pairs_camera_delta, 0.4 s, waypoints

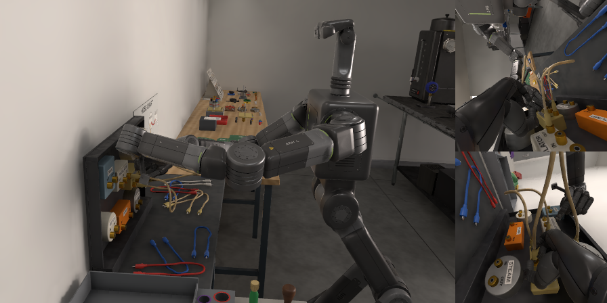R -289 110 1393, -76 65 -2, -1 -5 -100, 8, tips 17 31 106, 17 65 108, 6 43 75, -10 40 66, -21 40 58. L -253 51 1278, -49 38 79, -83 9 -55, 5, tips 18 -32 106, 18 -62 108, 7 -43 74, -10 -40 66, -22 -39 60. Base. Camera 1513, 4 -95 -29

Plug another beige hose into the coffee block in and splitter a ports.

R: position x=+10 y=-6 z=-3 rotation rx=+0.2 ry=+0.1 rz=+0.0 grip=-1 thumb thumb_x=+0 thumb_y=-1 thumb_z=+0 index index_x=+0 index_y=-2 index_z=+0 middle middle_x=+0 middle_y=+0 middle_z=+0 ring ring_x=+0 ring_y=+0 ring_z=+0 little little_x=+0 little_y=+0 little_z=+0 | L: position x=+0 y=+0 z=-1 grip=+1 thumb thumb_x=+0 thumb_y=+1 thumb_z=+0 index index_x=+0 index_y=+0 index_z=+0 middle middle_x=+0 middle_y=+0 middle_z=+0 ring ring_x=+0 ring_y=+0 ring_z=+0 little little_x=+0 little_y=+0 little_z=+0 | base forward=+0 left=+0 turn_left=+0.0
